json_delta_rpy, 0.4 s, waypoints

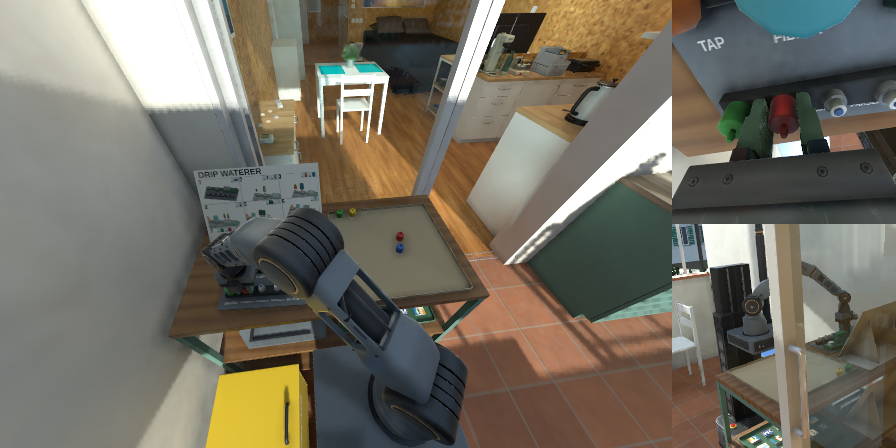R 385 396 51, 2 0 -100, -6 -100 0, 27. Base. Head -7 47. Camera 19 157 693, 68 -8 -73, -12 -99 0

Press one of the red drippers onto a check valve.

{"arm": {"position": {"x": -0.1, "y": 0.1, "z": -11.0}, "rotation": {"roll": 0.0, "pitch": -0.1, "yaw": 0.0}, "grip": 0.00}}
